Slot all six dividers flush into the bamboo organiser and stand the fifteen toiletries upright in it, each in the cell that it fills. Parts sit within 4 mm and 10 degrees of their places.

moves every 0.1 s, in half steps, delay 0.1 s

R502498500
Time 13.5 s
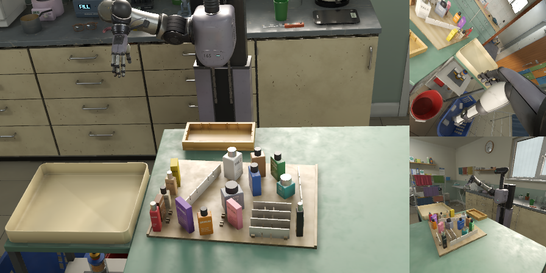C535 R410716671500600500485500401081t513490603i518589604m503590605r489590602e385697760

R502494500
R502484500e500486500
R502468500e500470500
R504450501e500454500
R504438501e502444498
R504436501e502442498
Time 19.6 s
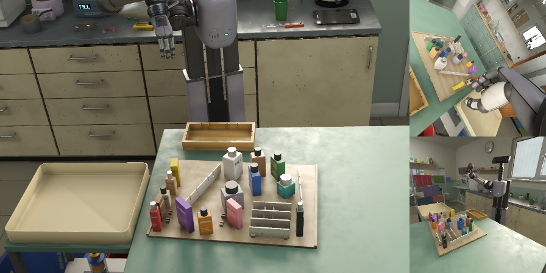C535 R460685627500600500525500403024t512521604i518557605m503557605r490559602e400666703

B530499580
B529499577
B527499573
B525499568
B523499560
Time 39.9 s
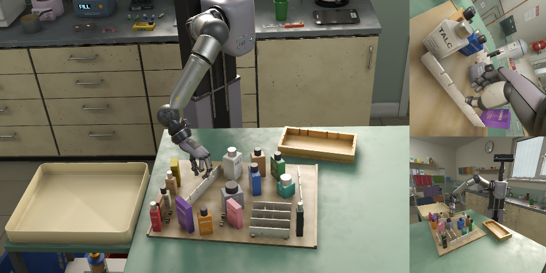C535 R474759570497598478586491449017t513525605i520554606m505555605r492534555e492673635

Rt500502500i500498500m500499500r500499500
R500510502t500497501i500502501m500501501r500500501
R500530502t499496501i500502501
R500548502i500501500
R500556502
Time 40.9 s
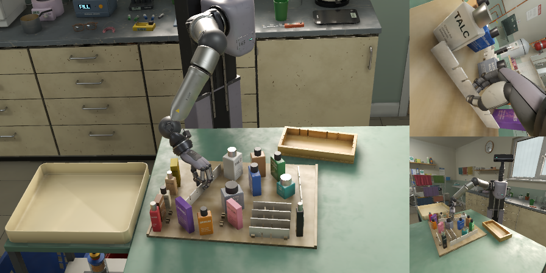C535 R474769570497598478586491449012t513527604i520552605m505552605r492534556e490680633

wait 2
Rt500504500i500496500m500495500
hold
Rt500504500i500495500m500494499
Rt500504500i500495500m500494499
Rt500504500i500495500
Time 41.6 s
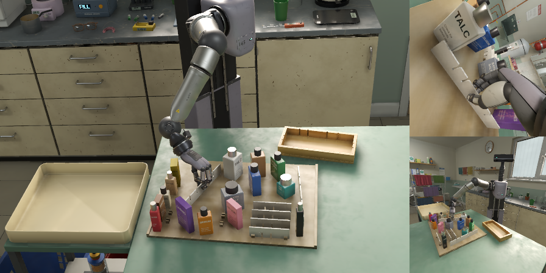C535 R474769570497598478586491449004t513531604i520548605m505547605r492534556e490680633

Rt500501500i500496500m500498500
Rt501513495i499494497m500495497r500500499
Rt503527486i497488494m499489493r500500497
Rt505535478i496484491m499484489
Rr500500498
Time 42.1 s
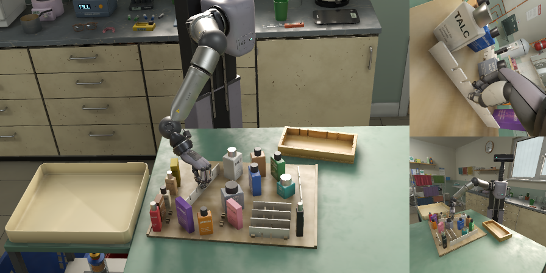C535 R474769570497598478586491449000t513534604i520544605m504544605r492534555e490680633

Ri496482491m501483490r500500498
Rt505532480i497481490r500500498
Rm499483489r500500498
hold
R500494502t505531481r500500498
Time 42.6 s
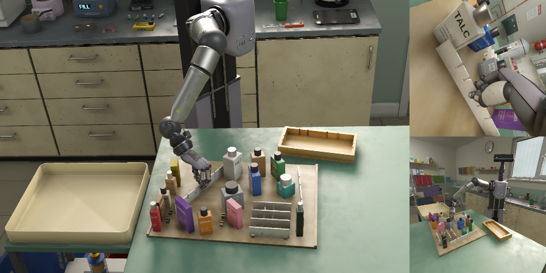C535 R474769570497598478586491449000t513535603i519545605m505544605r492534551e490680633

R500476502
R502452502
R502418502r500501498
R501390504
R499374504
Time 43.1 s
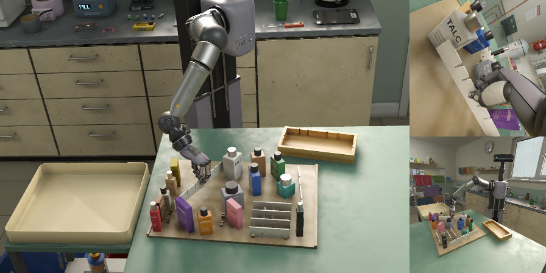C535 R474763570497598478586491449000t513535603i519545605m505544605r492534549e491676634

R499372504
R500394502t504531481r500501499
R500420502
R502454502
hold
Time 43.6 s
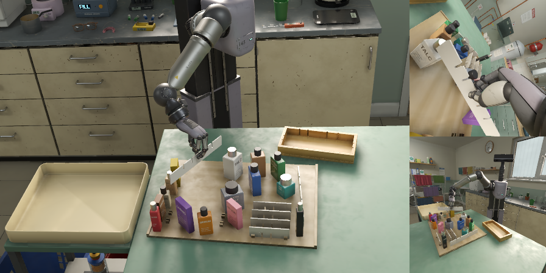C535 R474739570497598478586491450000t513535603i519545605m505544605r492536547e494663640

hold
hold
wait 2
B500500503
R500498502 B499499511
B499498522
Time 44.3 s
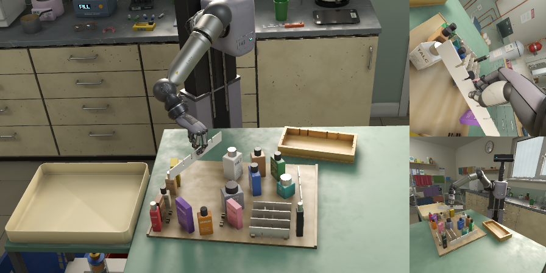C535 R475737570497598478586491450000t513535603i519545605m505544605r492536547e495662641

B499497534
B498496545
B498494555
Rt503531482 B497494564
B497493570
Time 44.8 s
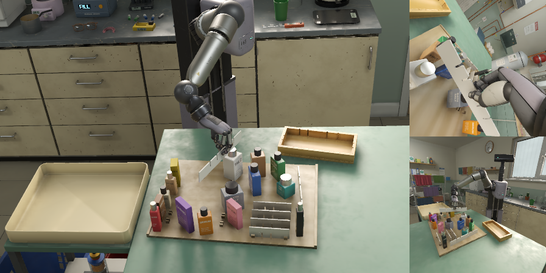C535 R496737568500598478592491462000t513535603i519545605m505544605r492536547e506662641

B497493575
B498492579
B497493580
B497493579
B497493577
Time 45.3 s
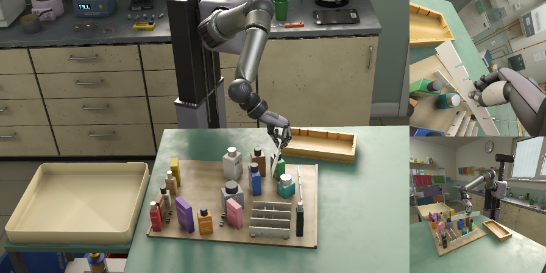C535 R539737572506598479599491489000t513535603i519545605m505544605r492536547e529662645

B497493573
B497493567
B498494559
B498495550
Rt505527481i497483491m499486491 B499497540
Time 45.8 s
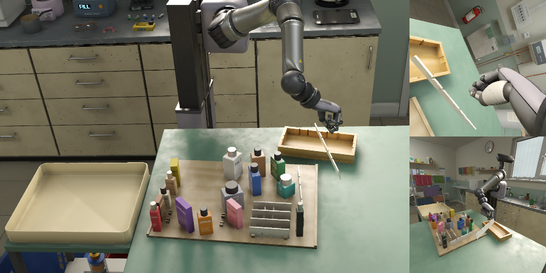C535 R577737587511598481599491514000t512541602i518543605m505541603r492536547e549662655

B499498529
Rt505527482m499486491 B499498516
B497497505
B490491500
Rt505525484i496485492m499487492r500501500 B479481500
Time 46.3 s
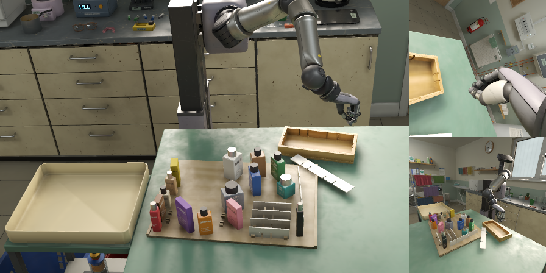C535 R590737595513598482597492523000t512542601i519542604m504540603r492536547e555662660

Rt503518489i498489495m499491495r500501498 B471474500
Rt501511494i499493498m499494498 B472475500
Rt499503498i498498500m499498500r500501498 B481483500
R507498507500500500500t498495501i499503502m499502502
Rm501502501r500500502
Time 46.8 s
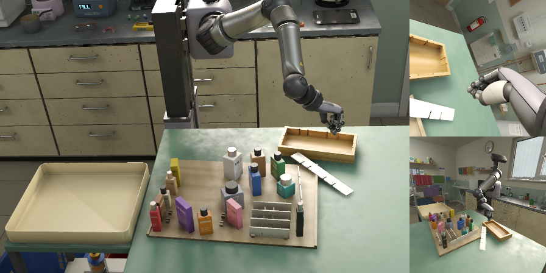C535 R575737584514598483597490523000t513542601i521541605m503539604r492537545e542662650

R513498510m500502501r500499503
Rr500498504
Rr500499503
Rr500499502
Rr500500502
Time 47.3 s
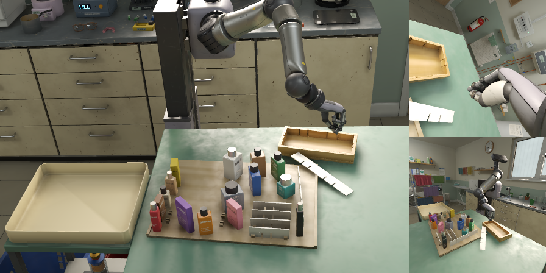C535 R577737585513598483597491523000t513539602i521543606m504540604r492535549e542662650

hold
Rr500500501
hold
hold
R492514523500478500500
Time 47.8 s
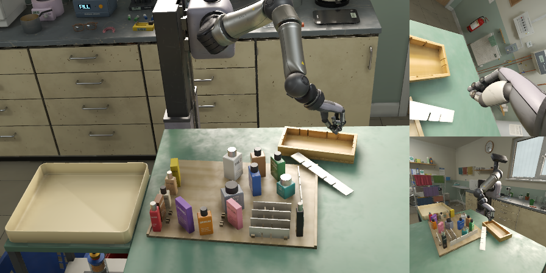C535 R577737585513598483597491523000t513539602i521543606m504540604r492535551e542662650

R484530546500456500500i499499499
R475548567500432500500
R471554576500422500500
R474550571500426500500
R478544563500436500500
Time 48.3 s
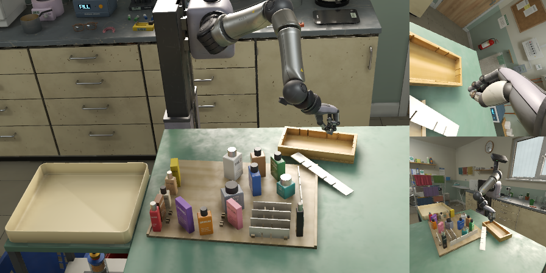C535 R574744594518598488584491553000t513539602i521543605m504540604r492535551e542664648

R477548567500432500500m500502501
R474556575500424500500
R474560575500424500500
R478554563500434500500
R485536542502458500500
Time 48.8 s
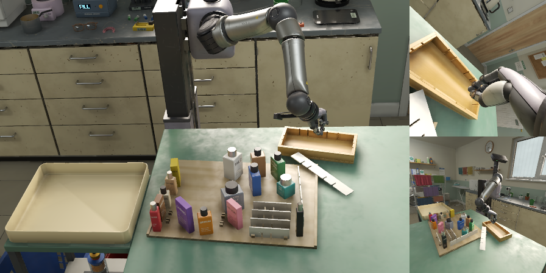C535 R569755609522597498545491589000t513539602i521543605m504541605r492535551e545671647

hold
R497504508500494500500
hold
hold
Ri499498500
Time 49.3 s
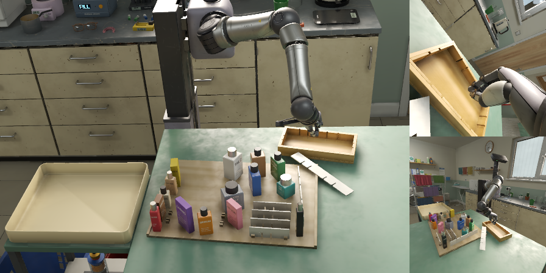C535 R567760615522597503528491596000t513539602i521543605m504541605r492535551e547674648

hold
R500498502
Rt499498500
R502498502t499498500
hold
hold
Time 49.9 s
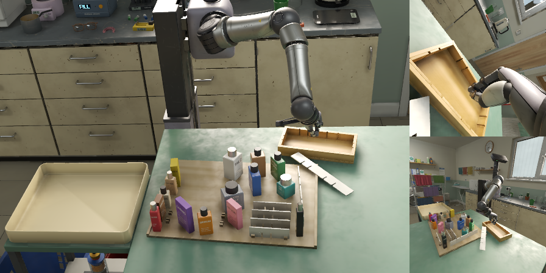C535 R567760615522597503528491596000t513538601i520543606m504541605r492535551e547674648

hold
R498478502i500501500
R498456502t499492502i501506501m500507502r500499501
R498426502t499480503i502518502m500519502r500499503
R498410502t499474502i501521501m500524501r500499504
